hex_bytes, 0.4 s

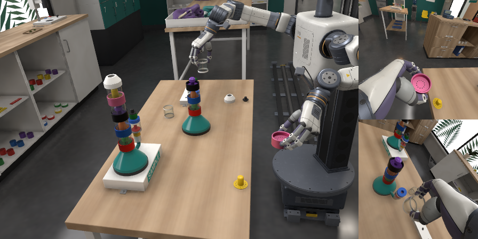R 62 487 1396, 0 100 0, -92 0 -39, 43, tips 15 18 124, 24 76 125, 7 76 125, -10 43 56, -22 42 51. L 268 545 791, -70 72 4, 6 0 100, 53, tips 15 -13 125, 24 -80 125, 6 -80 125, -10 -42 56, -22 -42 51. Camera 756, -5 49 87, 99 10 0

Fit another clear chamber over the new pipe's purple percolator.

5396FA800800800938B4E800800800800800800800800800800800800800800800A4B9EFA387278018E09B0800800800800800800800800800800800800800800800
